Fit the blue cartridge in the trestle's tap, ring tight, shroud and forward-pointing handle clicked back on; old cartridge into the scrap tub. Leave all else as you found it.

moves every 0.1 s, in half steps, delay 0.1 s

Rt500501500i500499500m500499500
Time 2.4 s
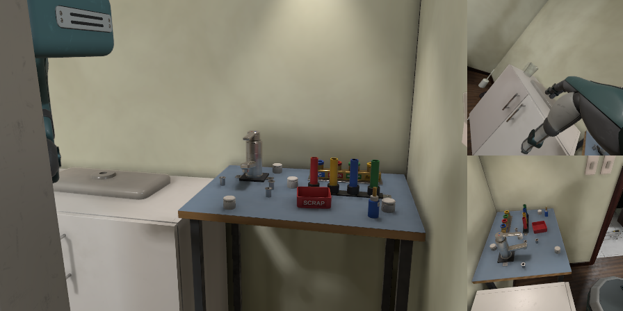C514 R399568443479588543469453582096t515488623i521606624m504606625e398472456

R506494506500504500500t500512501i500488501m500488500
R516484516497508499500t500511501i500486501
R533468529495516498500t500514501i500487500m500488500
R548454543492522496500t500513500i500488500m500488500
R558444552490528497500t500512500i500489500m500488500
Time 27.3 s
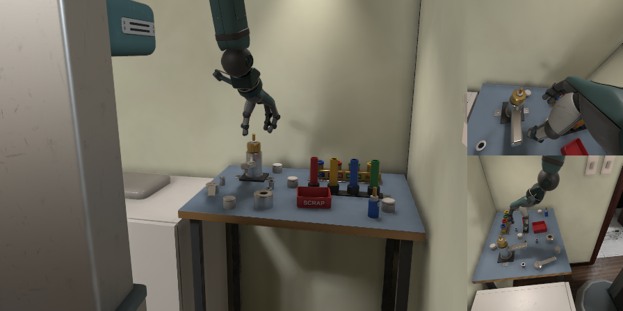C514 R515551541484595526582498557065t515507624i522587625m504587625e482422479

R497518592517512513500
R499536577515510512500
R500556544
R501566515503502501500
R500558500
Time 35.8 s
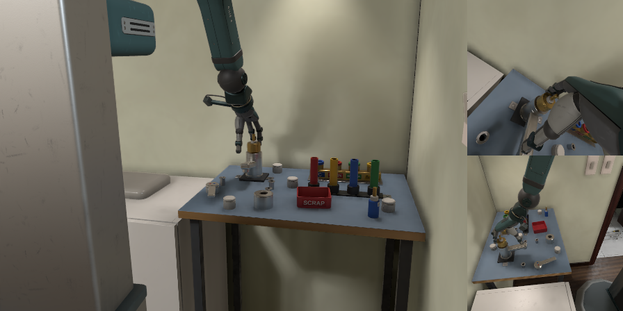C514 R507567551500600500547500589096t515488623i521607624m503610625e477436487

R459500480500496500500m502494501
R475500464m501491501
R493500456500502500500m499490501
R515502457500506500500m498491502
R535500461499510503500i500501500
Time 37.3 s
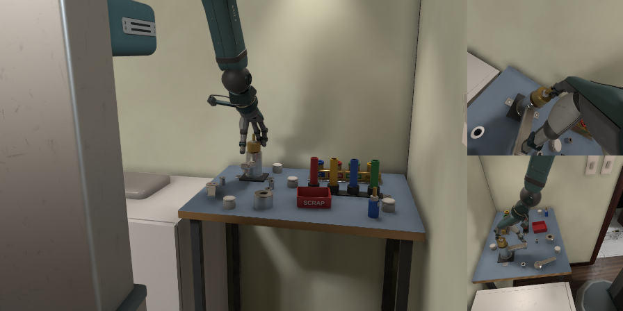C514 R509567550500600500549500587096t515488623i520613621m504607625e478436487

R454500495500492500500i502496502
R461500479i500495503m502494502
R476500466m501492502
R494500458500502500500i499496501m499490502
R515502457500506500500m498491502
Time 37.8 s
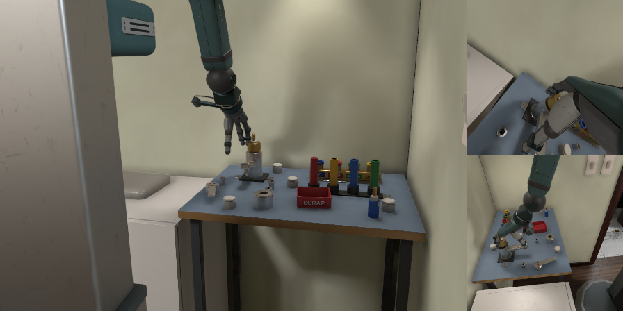C514 R499566546500600500544500590096t515487623i522607624m507609625e475433487

R535502461501510502500m497493501
R553502469499512503500
R560504484499512503500m496503499
R554504505499510503500m495505499
R545500521i499507498m498505499
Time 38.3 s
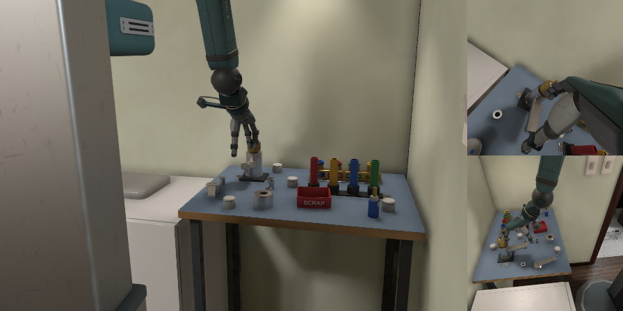C514 R508567539500600500551500586096t515488623i522598626m505602626e481433484

R529498535i500511497m500504500
R510498543500498500500i502512496
R488500544499494498500i503510496
R465500541499490498500
R453500529499488498500i504499501
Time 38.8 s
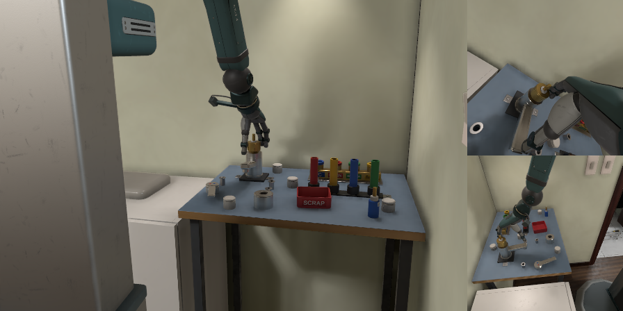C514 R511567548500600500550500587096t515488623i519611621m504606625e479436486

R449500513500490500500i503493503
R456500494500494500500i501495503
R461500479500496500500i499497502m501494501
R476500466m500492502
R494500458500502500500m499491501
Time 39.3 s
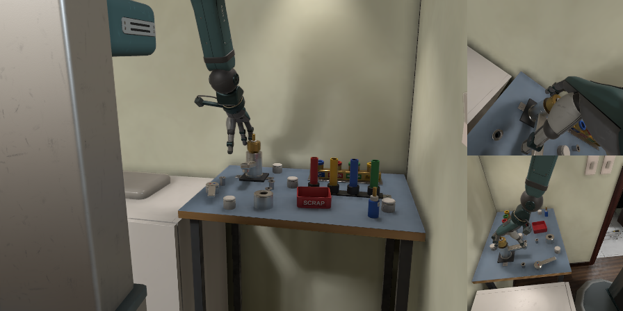C514 R500567549500600500544500590096t515487623i522607624m506612624e475433488

R516500454500508500500m498491501
R535500459501510502500
R551502470501512502500m495499500
R559504486499512503500m496504500
R553502507499510503500m497505500
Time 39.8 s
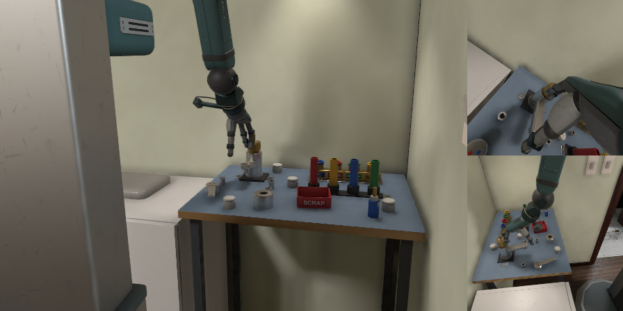C514 R506566539501600501549499587096t515488623i521602626m504601626e480432485

R543500521i500506498m500504500
R531500536i502509497
R517500545500498500500i503508497m501502499
R493500549500494500500
R472500548499490498500i503503499m500501500
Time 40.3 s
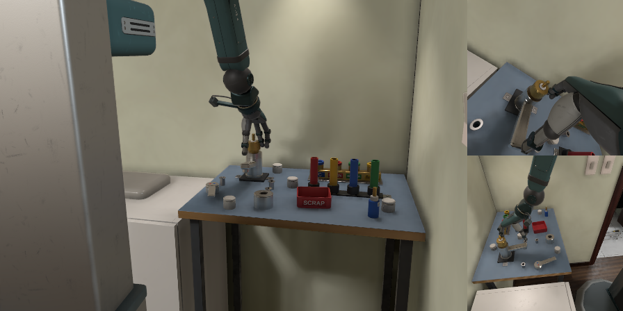C514 R514567547500600500552500585096t515488623i519607624m504606625e481436485

R472502531i503502499
R489500510
R501498502500500500500i500499500
hold
Ri499501500
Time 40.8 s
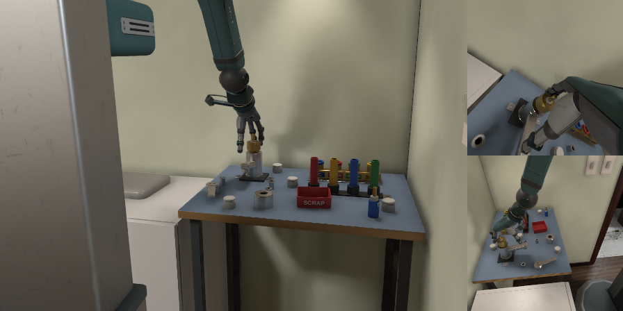C514 R510566552500600500548500588096t515487623i522605625m504607625e478437487

hold
hold
hold
R500500500
hold
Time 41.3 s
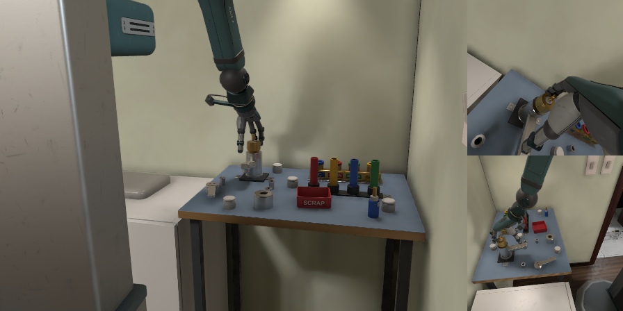C514 R510567552500600500548500588096t515488623i521606624m504606625e478437487

hold
hold
hold
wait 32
R506500511t500504501i500496501m500497500
R514500523t500518502i500484502m500488500
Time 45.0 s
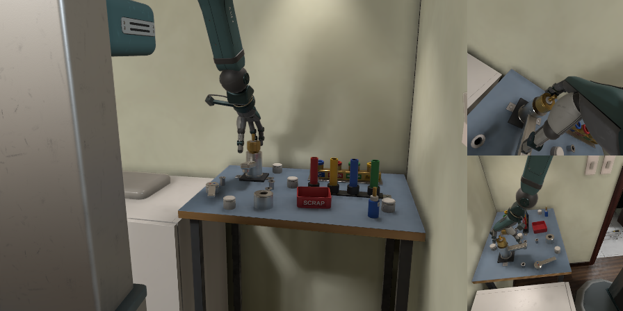C514 R510567553500600500548500588096t515488623i521605624m504606625e479438487

R518498528
R517498526t500514501i500488500m500488500
R511500515t500510500i500491500m500488500
R504500505t500505500i500492500m500488500
Rt500504500i500496500m500495500
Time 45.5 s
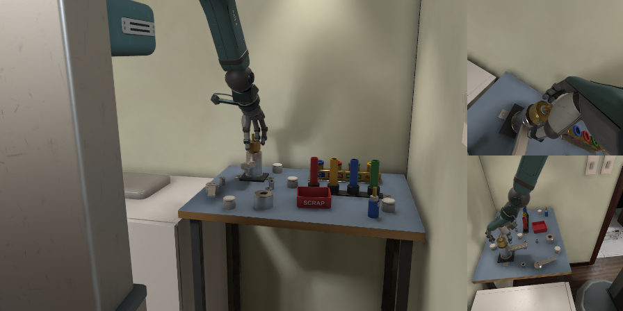C514 R514567558500600500548500588061t515509625i521585626m504586625e479441487

Rt500500499i500502500m501500500
Rt500506500i500498500m500499500
Rt500504500i500496500m500495500
Rt500505500i500497500
Rt500504500i500496500m500495500
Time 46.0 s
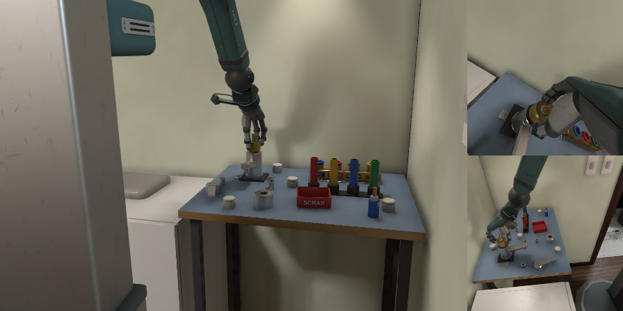C514 R514566558500600500548500588052t515514624i521581626m504581625e479441487

Ri500495500m500495500
Rt500504500m500495500
Rt500504500i500494500m500495500
Rt500504500i500493500m500495500
Rt500504500i500493500m500495500
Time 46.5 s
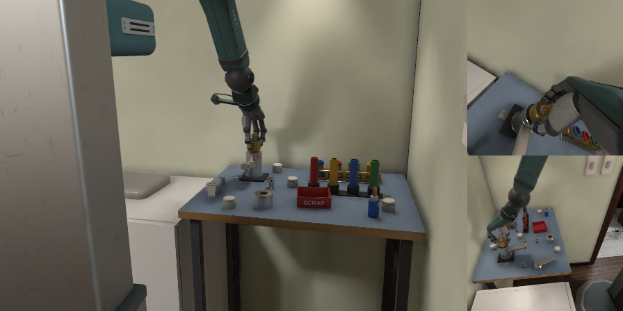C514 R514566558500600500548500588039t515520624i521573626m504574625e479441487

Rt500504500i500493500m500495500
Rt500499500i500498499m500495500
R500500500t500502500i500496499m500499500
Rt501508498i500493498m500498499
Rt501514497i500490498m500497498
R500498500t501514497i499489498
R500486500m500496499
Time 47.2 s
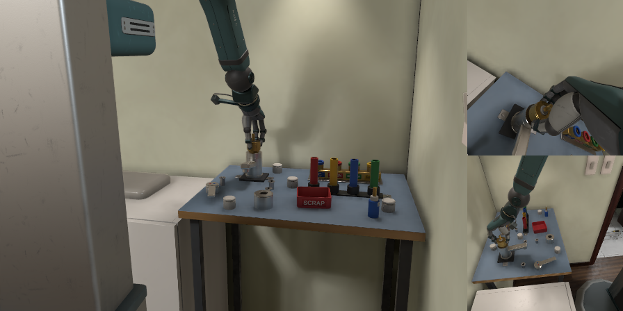C514 R514567558500600500548500588034t515521624i522571626m504570625e479441487

R500472500
R500456500
R497442503
R484434516500496500500
R468438530500492500500
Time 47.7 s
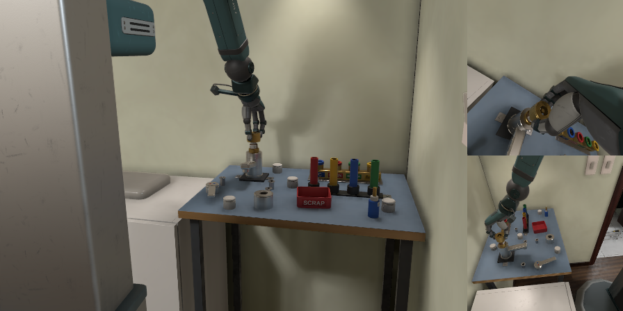C514 R513556558500600500548500588034t515521624i521570626m504570625e477431486

R449466549500488500500
R438502559500486500500
R443544555500488500500
R457572542500492500500
R473590526500494500500
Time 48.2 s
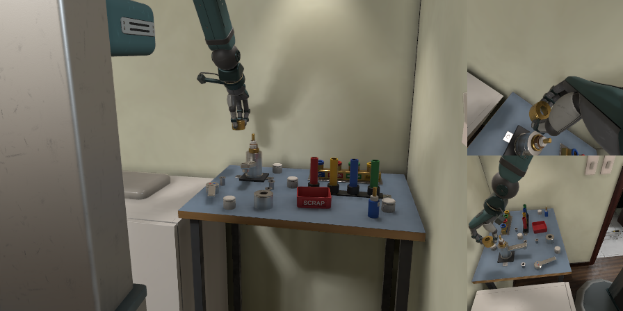C514 R500556571500600500539500592034t515521624i521570626m504570625e470438491

R484598514
R490600508
R495598504502500499500
R498582501
R499562498
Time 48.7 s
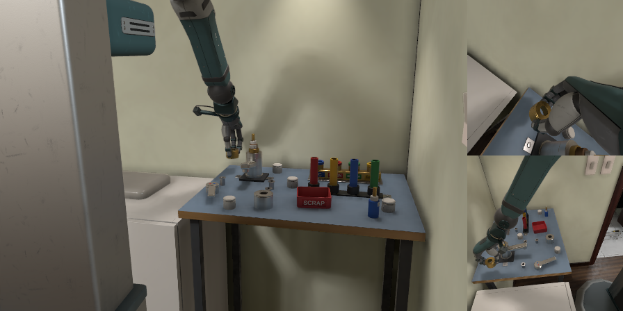C514 R497581574500600500536501593034t515521624i521570626m504570625e469464492

R501540497
R501528497
R500514500
hold
R500500500
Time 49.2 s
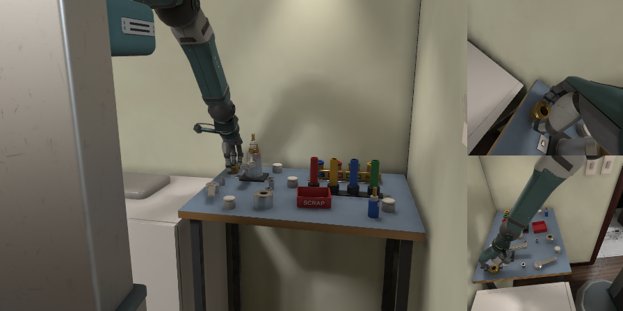C514 R497590574500600500536500593034t515521624i521570626m504570625e468472490

hold
Rt500510498i500492498m500497499
Rt500503500i500497500m500499500
Rt500499500i500501500m500501500
Rt500497500i500504500m500504500
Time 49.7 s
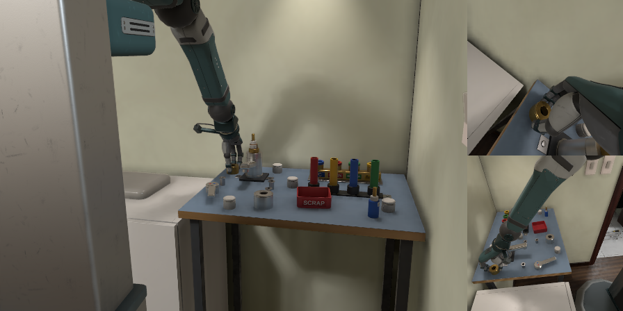C514 R497590574500600500536500593035t515520624i521571626m504570625e468472490

Rt500496500i500505500m500506500
Rt500492500i500510499m500509500
Rt500496500i500507499m500506500
Ri500504500
R500498500
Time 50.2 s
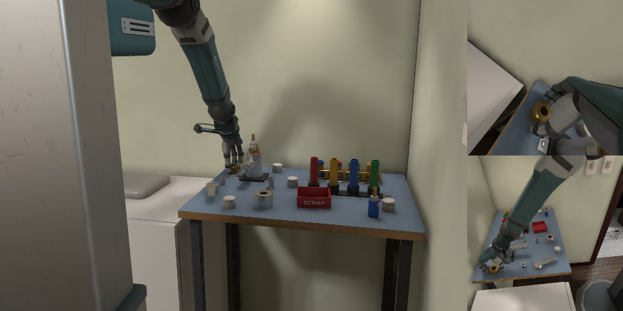C514 R497590574500600500536500593051t515513624i521580625m504579625e468472490

R500486500i500499500
R500468500
R500442500
R502422499
R503408497
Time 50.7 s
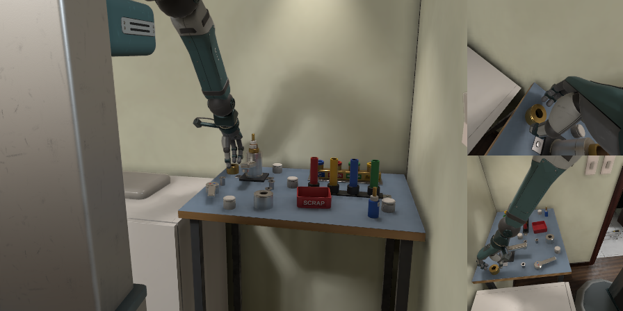C514 R497581574500600501536499593051t515514624i521579625m504579625e469459492

R506404494
R514402487498504501500
R524408477498506501500
R540430461498510501500
R555458445498512501500
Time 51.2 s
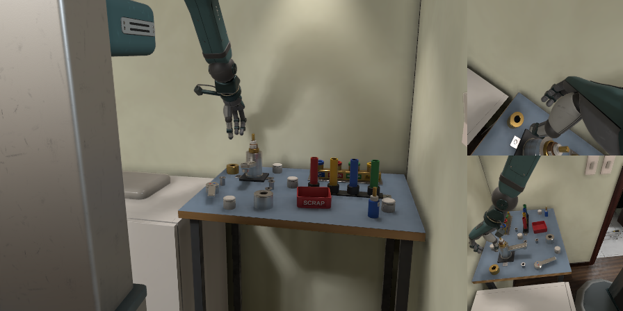C514 R501556570500600501539499592051t515514624i521579625m504579625e472434489

R562494441500514500500
R560524446500514500500
R538550464
R516560486
R503552497
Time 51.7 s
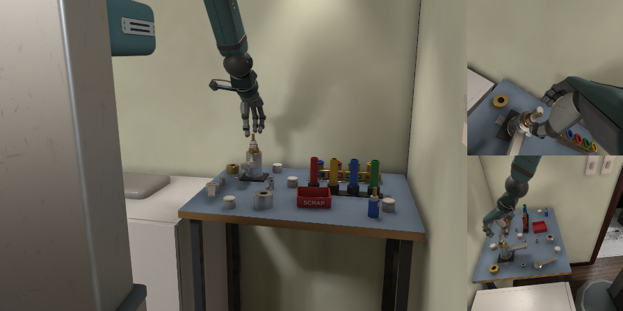C514 R514560558500600500548500588051t515514624i521579625m504579625e479437486

R500536500
R502518499
R502506499
hold
hold
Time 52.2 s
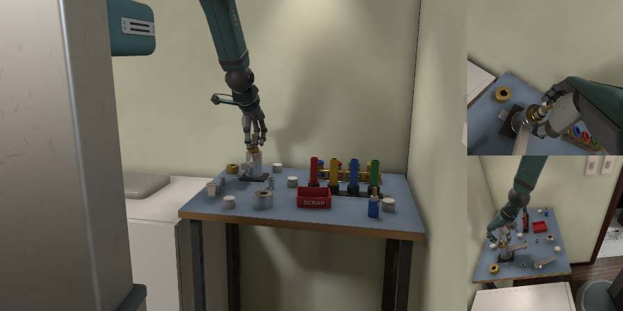C514 R514567558500600500548500588051t515514624i521579625m504579625e479441487

Rt501505500i500495500m500495500
hold
Rt500505500i500495500m500495500
Rt500504500i500495500m500495500
Rt500504500i500495500m500495500
Rt500504500i500495500m500495500
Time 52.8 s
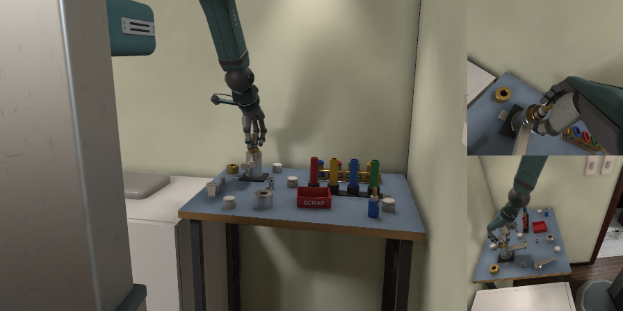C514 R514567558500600500548500588036t515520624i521572625m504571625e479441487

Rt500504500i500495500m500495500
Rt500504500i500495500m500495500
Rt500504500i500495500m500495500
Rt500505500i500495500m500495500
Rt500505500i500495500m500495500
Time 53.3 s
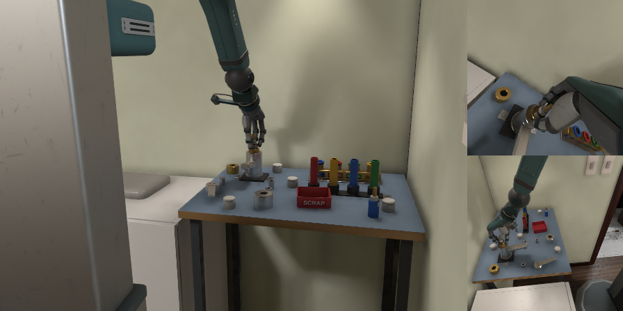C514 R514567558500600500548500588023t515526624i521565626m504564625e479441487

Rt500505500i500499500m500495500
Rt499500500m500494500
Rt500502499i500497499m500499499
Rt501511497i500490497m501497498
Rt502519494i499486496m501495497
R500494500t501519494
R498482501i499487496m500494498
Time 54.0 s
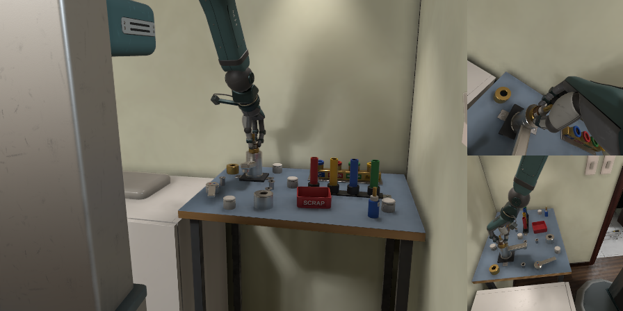C514 R514567558500600500548500588017t516530624i521563626m504560625e479441487

R500470500t502519494i499485495m500493497
R500462500t502522493i499484494
R501452497t503525491i499483493m501492496
R503432497500502500500i499482493
R515434476500506500500
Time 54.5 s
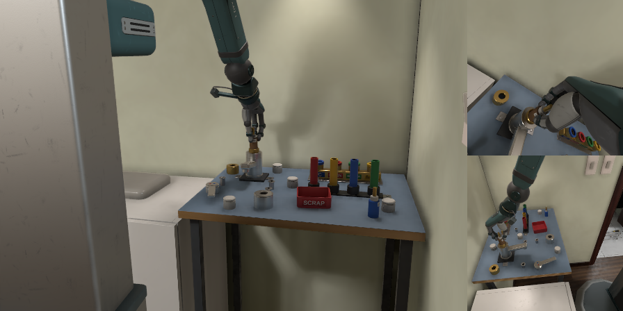C514 R514558558500600500548500588016t515530624i521562625m504560625e478432485

R533458440500510500500
R549486416498516501500
R557498407498518501500
R558502404500518500500
R558502402500520500500
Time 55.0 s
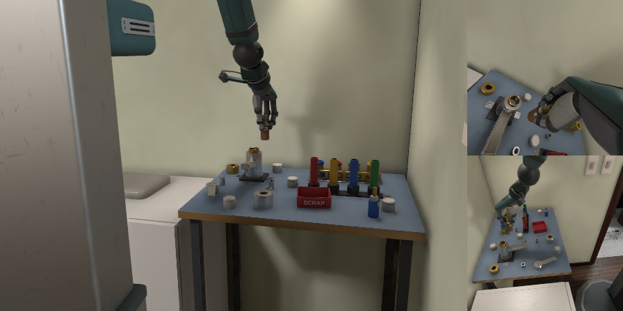C514 R524550540500600501559500581016t515530624i522562625m505560625e485421477

R558500402498520501500
R560500404498520501500
R560502404500520500500
R560504402500522500500
R555516407500520500500
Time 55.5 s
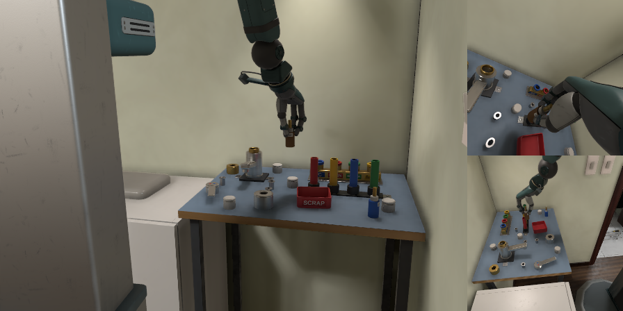C514 R539551515500600501573500568016t515530624i522562625m505560625e496418465

R550542417500518500500
R536570439498514501500
R521588468t504525491
R508586487
R502566495
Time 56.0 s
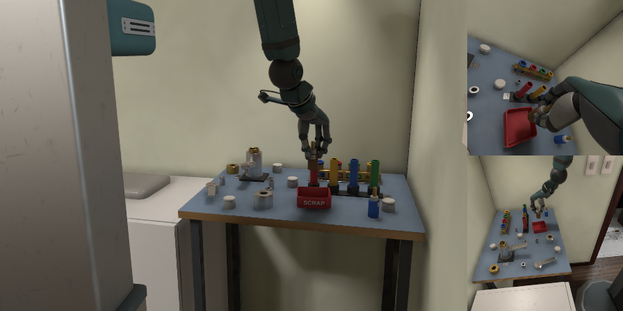C514 R549567499499600500581501559016t515530624i522562625m505560625e505432462

R501536497
R499514498
hold
hold
hold
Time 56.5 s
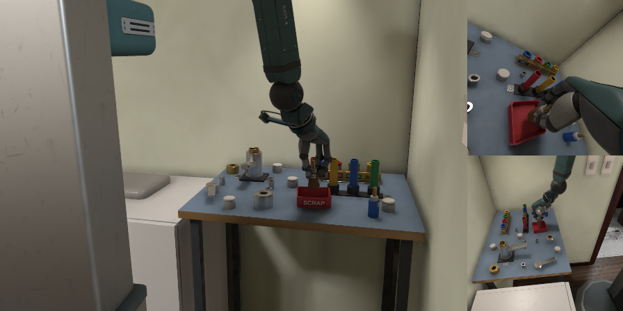C514 R549574499500600500581500559016t516530624i522562625m505559625e506437463

R502504499503506501500
R503514497505510502500
R501530497505508502500
R501542497504506501500
R500540500503504501500
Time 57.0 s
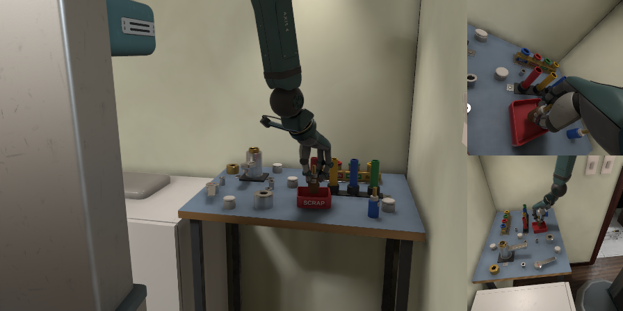C514 R549579499498600504584499554016t516530624i522562625m505559625e507443463

R500530500
R500514500
R500504500
hold
hold
Rt502513496i499491497m500496498
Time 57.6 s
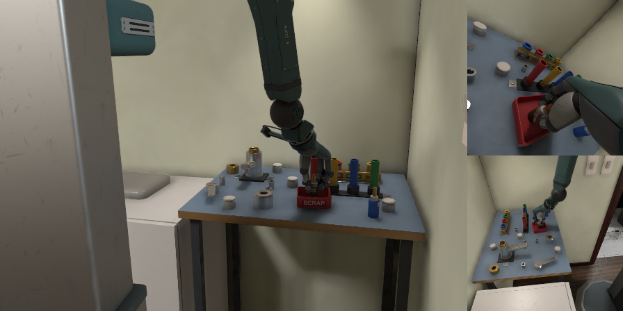C514 R549583499498600504584500554017t516529624i522563626m504560625e507446463

Rt500501500i500499500m500499500
Rt500498500i500502500m500502500
Rt500496500i500504500m500504500
Rt500491500i500510500m500513500
Rt500489500i499512500m500515500
Rt500494500i499508500m500510500
Ri499502500m500503500
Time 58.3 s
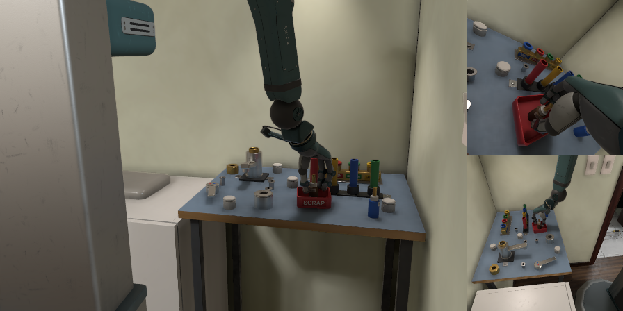C514 R549583499498600504584500554041t516518624i521575626m504574625e507447463

Rt499501500
hold
R500490500
R500474500
R503450497
R508428491500502500500
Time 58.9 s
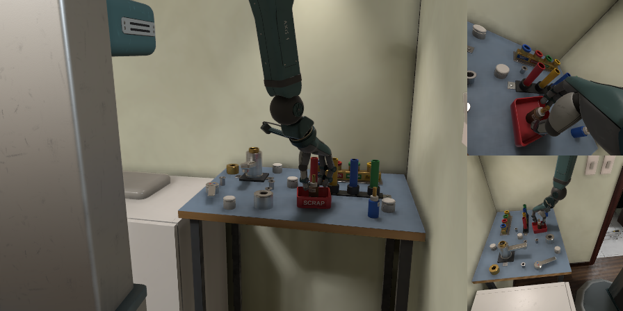C514 R549578499498600504584500554040t515519624i521574626m504574625e507441462

R530432475500506500500
R558462453497512499500
R578488438496514499500
R585498433496514499500
R582500432497514499500
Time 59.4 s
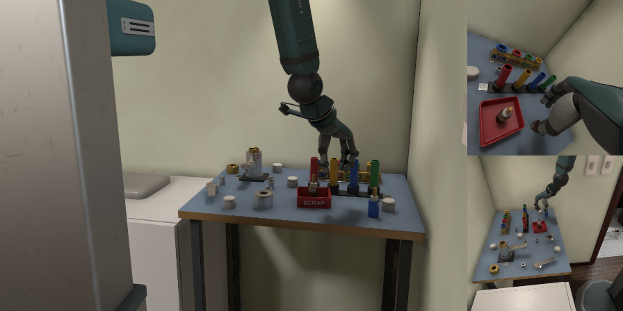C514 R565568487499600502589500545040t515519624i521574626m504574625e511434453

R579500433497514499500
R567502443497512499500
R547508459497508499500
R526510476
R511504490
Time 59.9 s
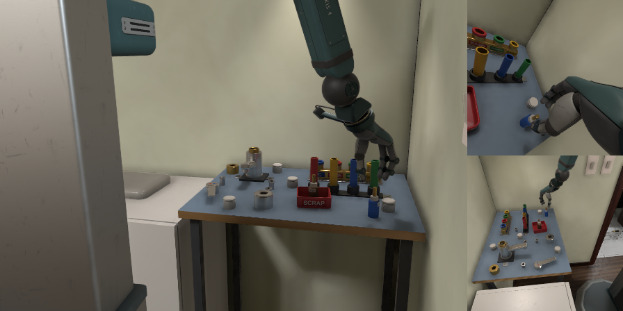C514 R579570475500600500593500537040t515519624i521574626m504574625e516439445

hold
hold
hold
R498516501t500503499i500497499m500499500
R496534499t501511498i500492498m500497499
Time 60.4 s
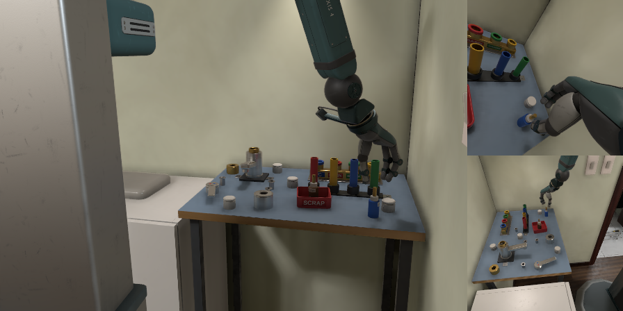C514 R580571474500600500593500537039t515520624i521573626m504574625e516440445

R496550499t501505500i500496500m500499500
R500556500t501512498i500493499m500496499
R500548500t500496501i500503501m500500501
R500534500
R500518500
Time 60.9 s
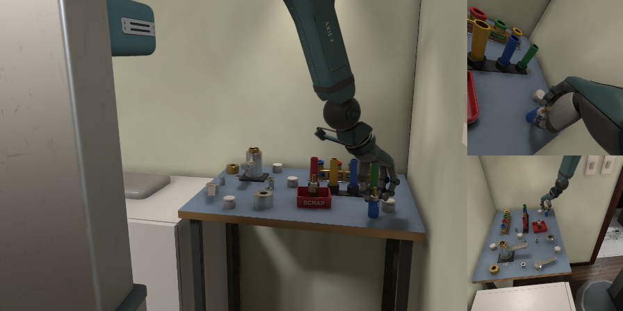C514 R579583474500600500593500537030t516525624i521569625m504572625e517452445

hold
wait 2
Rt500505500i500495500m500495500
hold
Ri500494500m500494500
Rt500504500i500494500m500494500
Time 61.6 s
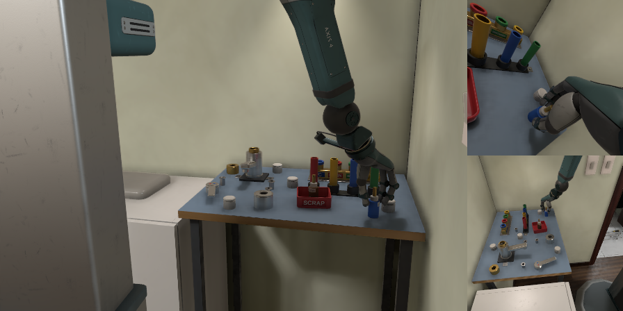C514 R579584474500600500593500537026t516527624i521567626m504568626e517453445

Rt500504500i500495500m500495500
Rt499501500m500494500
Rt500499500i500500499m500494500
Rt500505499i500495499m500498499
Rt501515496i500491497m500498498
